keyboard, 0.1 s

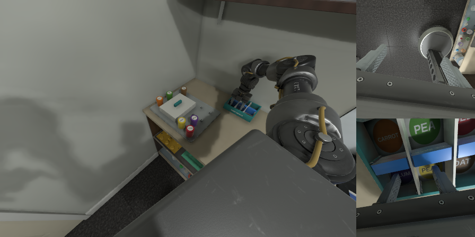R 418 597 621, 0 100 0, 71 0 -70, 64. L -467 267 -87, 0 100 0, 83 0 56, 110. Base. Head -34 50. Camera 636, 0 77 64, 100 0 0

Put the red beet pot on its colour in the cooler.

R> a1 r12 s1
